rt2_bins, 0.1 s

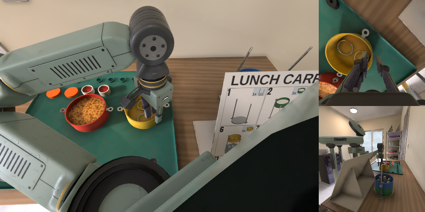R 412 -149 72, 0 0 -100, -99 -13 0, 22. Base. Head -33 55. Camera 217 -39 437, 48 -31 -82, -54 -84 0

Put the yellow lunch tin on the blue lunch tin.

0 128 129 124 128 128 128 208 128 128 128 128 128
